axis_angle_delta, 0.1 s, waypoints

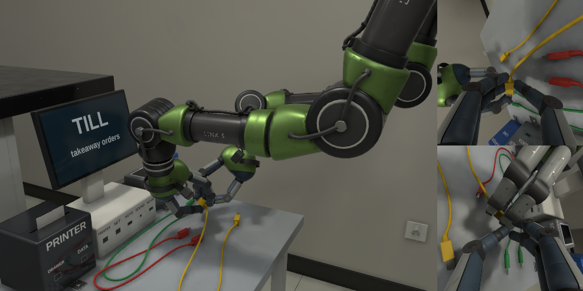R 515 88 58, 49 61 -62, 77 2 63, 0, tips 0 -8 146, 12 12 148, -12 4 145. L 498 122 62, -30 -66 -69, 42 55 -72, 8, tips 0 14 145, 12 -10 147, -12 -13 147. Base. Camera 98 821 461, 43 -84 -31, -89 -46 0

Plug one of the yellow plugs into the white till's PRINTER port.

right position: 0.0 0.0 0.0; rotation: 0.05 0.39 -0.92 0.7; gripper: 1.3; thumb: 0.0 -1.0 -0.1; index: 0.0 0.8 -0.1; middle: 0.0 1.0 0.1
left position: 0.0 0.1 0.1; gripper: 0.0; thumb: 0.0 -1.6 -0.7; index: 0.0 1.2 -0.5; middle: 0.0 1.5 -0.6
base: 0.1 0.0 0.0
